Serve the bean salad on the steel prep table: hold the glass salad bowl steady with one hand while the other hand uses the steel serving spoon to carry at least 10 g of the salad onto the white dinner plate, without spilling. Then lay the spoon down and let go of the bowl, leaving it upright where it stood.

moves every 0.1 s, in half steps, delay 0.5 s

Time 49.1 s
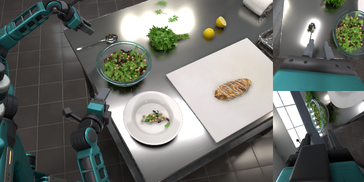C558 R475698365521542588491591459060e482703251 L452705458553582522539500408032e364690413

hold
hold
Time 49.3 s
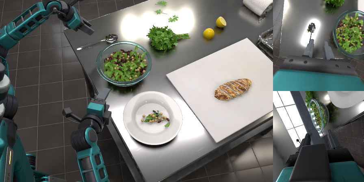C558 R475698365521542588491591459060e482703251 L452705458553582522539500408032e364690413

hold
hold
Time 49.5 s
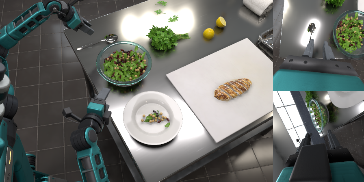C558 R475698365521542588491591459060e482703251 L452705458553582522539500408032e364690413

hold
hold
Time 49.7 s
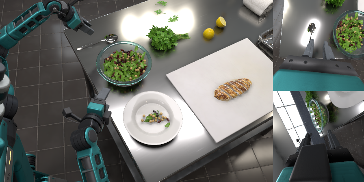C558 R475698365521542588491591459060e482703251 L452705458553582522539500408032e364690413

done
